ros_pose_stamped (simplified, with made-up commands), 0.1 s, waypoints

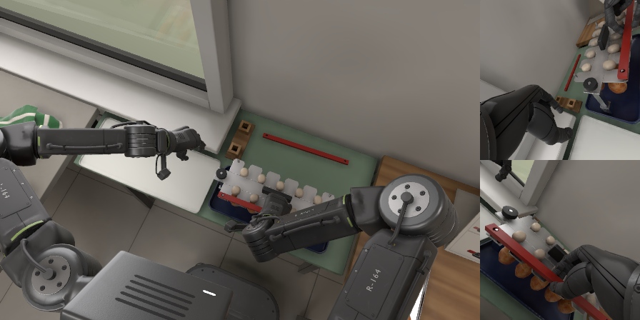R 367 -42 933, 0 -1 -100, 100 1 0, 10, tips 12 28 105, 20 51 106, 5 51 105, -9 36 47, -18 35 43. L 436 204 946, 0 -1 -100, -82 58 -1, 18, tips 12 -18 104, 13 -61 105, 6 -37 62, -8 -34 56, -18 -33 50. Base. Camera 160 -64 1839, 32 15 -93, 38 -92 -2
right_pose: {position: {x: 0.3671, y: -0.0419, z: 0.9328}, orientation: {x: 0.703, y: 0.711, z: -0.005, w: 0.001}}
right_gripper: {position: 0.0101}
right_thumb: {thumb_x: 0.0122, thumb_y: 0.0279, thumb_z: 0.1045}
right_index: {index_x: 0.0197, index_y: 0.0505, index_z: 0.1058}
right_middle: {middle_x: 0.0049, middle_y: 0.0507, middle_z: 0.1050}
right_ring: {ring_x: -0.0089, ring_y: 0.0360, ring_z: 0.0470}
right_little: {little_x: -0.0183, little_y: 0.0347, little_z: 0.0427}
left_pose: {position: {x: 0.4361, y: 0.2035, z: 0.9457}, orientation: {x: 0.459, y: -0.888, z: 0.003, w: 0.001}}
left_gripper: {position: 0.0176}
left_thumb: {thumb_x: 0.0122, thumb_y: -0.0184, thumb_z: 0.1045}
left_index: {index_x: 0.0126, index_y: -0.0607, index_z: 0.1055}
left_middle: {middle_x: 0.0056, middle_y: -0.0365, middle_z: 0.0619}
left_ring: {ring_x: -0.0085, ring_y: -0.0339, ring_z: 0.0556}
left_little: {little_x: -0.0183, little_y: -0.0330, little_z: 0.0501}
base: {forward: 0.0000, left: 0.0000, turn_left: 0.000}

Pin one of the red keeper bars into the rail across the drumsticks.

right_pose: {position: {x: 0.3671, y: -0.0419, z: 0.9468}, orientation: {x: 0.703, y: 0.711, z: -0.004, w: 0.001}}
right_gripper: {position: 0.0000}
right_thumb: {thumb_x: 0.0128, thumb_y: 0.0363, thumb_z: 0.1023}
right_index: {index_x: 0.0187, index_y: 0.0459, index_z: 0.1043}
right_middle: {middle_x: 0.0053, middle_y: 0.0470, middle_z: 0.1039}
right_ring: {ring_x: -0.0081, ring_y: 0.0354, ring_z: 0.0467}
right_little: {little_x: -0.0177, little_y: 0.0338, little_z: 0.0435}
left_pose: {position: {x: 0.4362, y: 0.2027, z: 0.9458}, orientation: {x: 0.455, y: -0.890, z: 0.000, w: -0.001}}
left_gripper: {position: 0.0180}
left_thumb: {thumb_x: 0.0123, thumb_y: -0.0182, thumb_z: 0.1045}
left_index: {index_x: 0.0126, index_y: -0.0605, index_z: 0.1055}
left_middle: {middle_x: 0.0055, middle_y: -0.0364, middle_z: 0.0613}
left_ring: {ring_x: -0.0085, ring_y: -0.0338, ring_z: 0.0551}
left_little: {little_x: -0.0181, little_y: -0.0331, little_z: 0.0501}
base: {forward: -0.0001, left: 0.0005, turn_left: 0.000}
